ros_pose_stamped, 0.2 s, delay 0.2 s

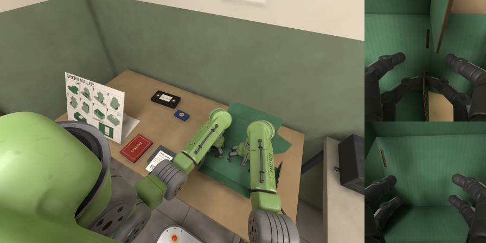R 541 -31 61, 0 0 -100, 0 100 0, 82, tips 19 -50 147, 18 48 146, -18 46 146, -18 -45 145. L 540 124 43, 0 0 -100, 1 100 0, 59, tips 18 38 147, 18 -38 147, -18 -7 140, -18 7 139. Base. Camera 100 39 782, 55 33 -77, 51 -86 0
right_pose: {position: {x: 0.5414, y: -0.0311, z: 0.0606}, orientation: {x: 0.002, y: 1.000, z: 0.000, w: 0.002}}
right_gripper: {position: 0.0819}
right_thumb: {thumb_x: 0.0187, thumb_y: -0.0502, thumb_z: 0.1466}
right_index: {index_x: 0.0184, index_y: 0.0477, index_z: 0.1463}
right_middle: {middle_x: -0.0184, middle_y: 0.0461, middle_z: 0.1457}
right_ring: {ring_x: -0.0184, ring_y: -0.0448, ring_z: 0.1451}
left_pose: {position: {x: 0.5397, y: 0.1245, z: 0.0426}, orientation: {x: 0.006, y: 1.000, z: 0.001, w: 0.001}}
left_gripper: {position: 0.0593}
left_thumb: {thumb_x: 0.0184, thumb_y: 0.0377, thumb_z: 0.1467}
left_index: {index_x: 0.0184, index_y: -0.0377, index_z: 0.1468}
left_middle: {middle_x: -0.0184, middle_y: -0.0071, middle_z: 0.1396}
left_ring: {ring_x: -0.0184, ring_y: 0.0066, ring_z: 0.1392}
base: {forward: 0.0000, left: 0.0000, turn_left: 0.000}

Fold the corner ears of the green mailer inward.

right_pose: {position: {x: 0.5274, y: -0.0470, z: 0.1209}, orientation: {x: -0.002, y: 1.000, z: 0.000, w: 0.001}}
right_gripper: {position: 0.0618}
right_thumb: {thumb_x: 0.0187, thumb_y: -0.0403, thumb_z: 0.1414}
right_index: {index_x: 0.0184, index_y: 0.0376, index_z: 0.1390}
right_middle: {middle_x: -0.0184, middle_y: 0.0376, middle_z: 0.1386}
right_ring: {ring_x: -0.0184, ring_y: -0.0380, ring_z: 0.1388}
left_pose: {position: {x: 0.5396, y: 0.1247, z: 0.0405}, orientation: {x: 0.007, y: 1.000, z: 0.002, w: -0.001}}
left_gripper: {position: 0.0592}
left_thumb: {thumb_x: 0.0184, thumb_y: 0.0377, thumb_z: 0.1466}
left_index: {index_x: 0.0184, index_y: -0.0375, index_z: 0.1469}
left_middle: {middle_x: -0.0184, middle_y: 0.0047, middle_z: 0.1338}
left_ring: {ring_x: -0.0184, ring_y: -0.0050, ring_z: 0.1338}
